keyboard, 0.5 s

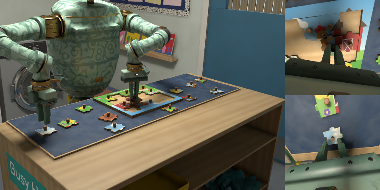R -344 498 1103, 0 100 0, 77 0 -64, 29. L -25 505 1400, 0 100 0, -92 0 -40, 11. Base. Camera 560, 1 34 94, 100 -3 0

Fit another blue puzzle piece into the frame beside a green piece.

R> f3 s1 L> f4 x11
